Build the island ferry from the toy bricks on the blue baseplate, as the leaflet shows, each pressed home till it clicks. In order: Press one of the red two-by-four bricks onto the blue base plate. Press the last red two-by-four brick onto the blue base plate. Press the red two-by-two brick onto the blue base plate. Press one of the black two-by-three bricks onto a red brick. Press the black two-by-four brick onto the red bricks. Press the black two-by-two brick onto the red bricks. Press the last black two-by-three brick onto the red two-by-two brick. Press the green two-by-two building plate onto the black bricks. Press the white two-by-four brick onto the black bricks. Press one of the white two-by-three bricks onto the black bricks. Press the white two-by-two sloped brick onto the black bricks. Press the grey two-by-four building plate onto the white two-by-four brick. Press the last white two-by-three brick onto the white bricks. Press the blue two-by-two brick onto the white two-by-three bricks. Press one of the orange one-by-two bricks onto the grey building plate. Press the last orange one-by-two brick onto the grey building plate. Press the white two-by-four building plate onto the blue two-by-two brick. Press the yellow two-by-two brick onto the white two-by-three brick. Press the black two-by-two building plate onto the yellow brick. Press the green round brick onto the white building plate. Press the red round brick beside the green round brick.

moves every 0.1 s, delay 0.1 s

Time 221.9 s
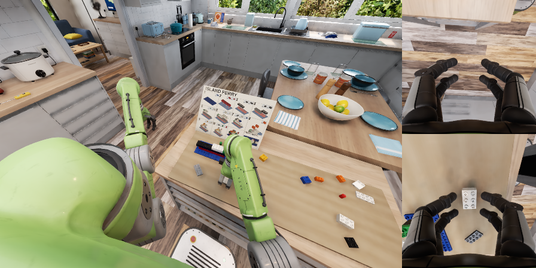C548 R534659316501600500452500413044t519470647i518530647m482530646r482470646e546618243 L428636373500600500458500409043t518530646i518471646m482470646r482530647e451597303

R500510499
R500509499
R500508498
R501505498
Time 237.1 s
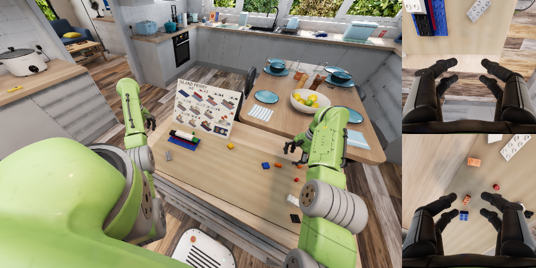C548 R619644337499600500524500403044t518470647i518530647m482530647r482470647e582592270 L428636372500600500458500409043t518530646i518471646m482470646r482530647e450598303

R550514486501491499500
R545517487501492499500
R536518489501494499500
R528518492501495499500
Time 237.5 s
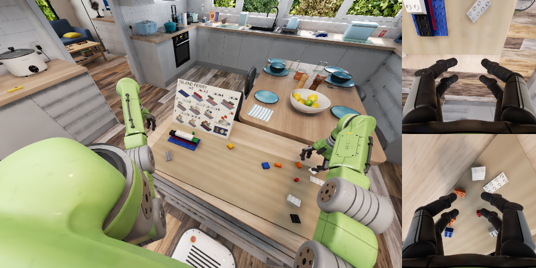C548 R640649331500600499536500407044t518470647i518530647m482530647r482470647e593590270 L428636372500600500458500409043t518530646i518471646m482470646r482530647e450598303

R518515495
R510512496500498500500
R504507498
Re500516500
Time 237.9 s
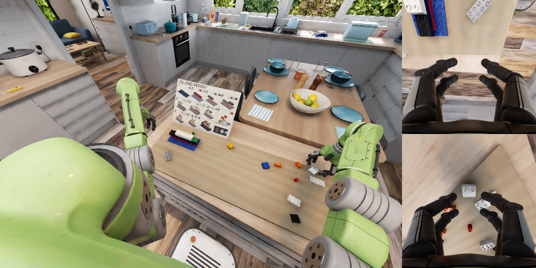C548 R649656329500600499541500409044t518470647i518530647m482530647r482470647e598591270 L428636372500600500458500409043t518530646i518471646m482470646r482530647e450598303

Re499516499
hold
R499500498
hold
